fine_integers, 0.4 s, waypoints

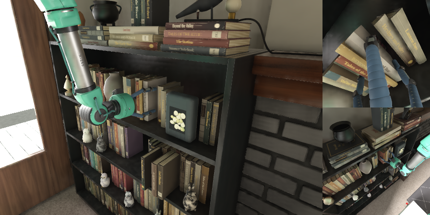R 819 -73 411, 100 1 -6, 1 -100 0, 106. Camera 162 -711 715, 71 61 -36, 65 -76 1
81898,-7329,41065,-22883,-95,-21493,10583

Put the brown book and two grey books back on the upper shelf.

84079,-7273,39792,-22851,-14,-21442,9199
